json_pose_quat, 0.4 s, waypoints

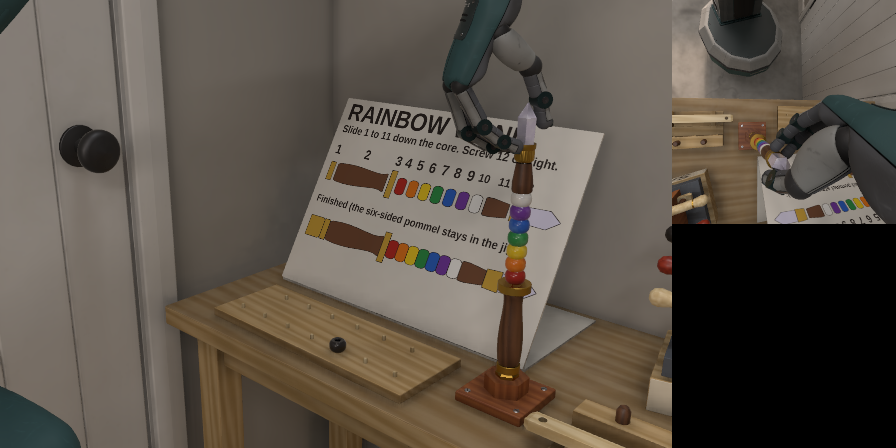R 606 -262 301, 24 -55 -80, -33 73 -60, 23, tips 15 27 124, 24 64 125, 6 67 125. Camera -128 -325 434, 90 32 -31, 33 -94 0
{"arm": {"position": [0.606, -0.262, 0.301], "rotation": [0.065, -0.200, 0.927, -0.309], "gripper": 0.023, "thumb": [0.015, 0.027, 0.124], "index": [0.024, 0.064, 0.125], "middle": [0.006, 0.067, 0.125]}}

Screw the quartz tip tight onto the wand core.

{"arm": {"position": [0.609, -0.263, 0.300], "rotation": [-0.083, 0.243, 0.916, -0.308], "gripper": 0.008, "thumb": [0.017, 0.041, 0.121], "index": [0.023, 0.058, 0.124], "middle": [0.006, 0.058, 0.123]}}
